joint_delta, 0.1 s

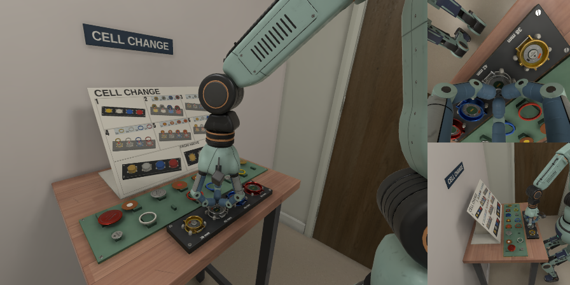R joints -20 -5 129 -6 45 11, 295 109 900, 1 0 -100, 98 22 1, 10, tips 0 -13 132, 12 6 132, -11 6 133. Torso joints 155. Base. Camera 27 396 1179, 67 -67 -31, -70 -71 3

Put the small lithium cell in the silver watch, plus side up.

R502505502502493496496t500502499i498499499m501499499 B500500500
